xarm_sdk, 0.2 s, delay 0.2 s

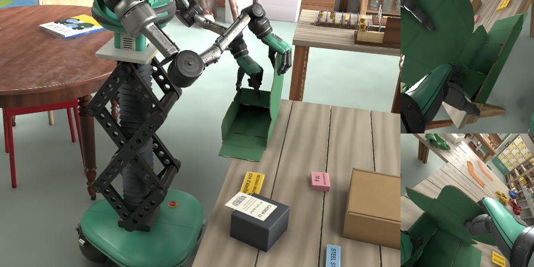R 495 -6 1012, 0 -2 -100, 100 -3 0, 0, tips 16 42 123, 22 54 125, 5 54 125, -12 54 121, -26 53 109. L 387 92 873, 5 -2 -100, -81 58 -6, 64, tips 14 9 124, 16 -97 126, 6 -43 74, -10 -40 66, -21 -39 60. Base. Camera 609 -1784 1710, -18 86 -48, 97 23 3
right.set_servo_cartesian([495.0, -5.8, 1012.4, 179.8, 1.1, 88.1])
right.set_gripper_position(0)
right.move_thumb(16.3, 42.4, 123.3)
right.move_index(22.2, 54.1, 124.9)
right.move_middle(5.3, 54.4, 125.0)
right.move_ring(-11.7, 54.2, 120.7)
right.move_little(-26.3, 53.3, 108.9)
left.set_servo_cartesian([386.6, 92.1, 872.6, -176.7, 0.6, -125.5])
left.set_gripper_position(570)
left.move_thumb(14.2, 9.2, 123.8)
left.move_index(15.8, -97.0, 125.6)
left.move_middle(6.3, -43.3, 74.1)
left.move_ring(-9.7, -40.1, 66.2)
left.move_little(-21.0, -38.8, 59.5)
base.move(0.0, 0.0, 0.0)

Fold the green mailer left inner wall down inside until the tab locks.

right.set_servo_cartesian([494.6, -5.9, 1006.0, 180.3, 0.7, 87.9])
right.move_thumb(20.7, 78.6, 102.2)
right.move_index(19.4, 35.0, 115.8)
right.move_middle(5.0, 42.9, 118.8)
right.move_ring(-11.3, 48.5, 118.1)
right.move_little(-24.7, 51.1, 108.2)
left.set_servo_cartesian([395.7, 101.5, 867.3, -178.0, 0.2, -138.2])
left.set_gripper_position(499)
left.move_thumb(14.9, 5.7, 124.4)
left.move_index(14.6, -86.8, 128.3)
left.move_middle(6.3, -43.2, 74.4)
left.move_ring(-9.7, -40.1, 66.5)
left.move_little(-20.8, -38.8, 59.4)
